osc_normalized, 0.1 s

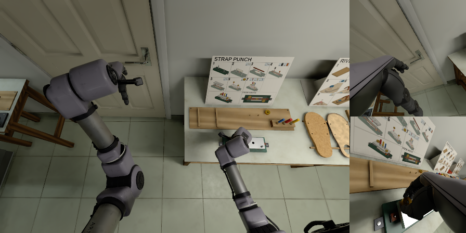R 340 -374 73, 1 0 -100, 52 -85 1, 19, tips 14 28 124, 22 61 125, 5 65 126, -12 43 55, -28 41 51. L 546 86 439, 0 1 -100, -100 1 0, 96, tips 15 12 123, 26 -105 124, 5 -106 125, -16 -106 122, -40 -102 103. Base. Camera 215 -13 918, 35 -9 -93, -24 -97 0

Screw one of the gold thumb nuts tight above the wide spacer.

[0.022, 0.007, 0.000, 0.003, -0.014, 0.020, 0.91, 0.000, 0.000, 0.000, 0.000, 0.000, 0.000, 0.000, 0.000, 0.000, 0.000, 0.000, 0.000, 0.000, 0.000, 0.000, 0.000, 0.000, 0.000, 0.000, 0.000, 0.000, -1.00, 0.000, 0.000, 0.000, 0.000, 0.000, 0.000, 0.000, 0.000, 0.000, 0.000, 0.000, 0.000, 0.000, 0.000, 0.000, 0.000, 0.000, 0.000]
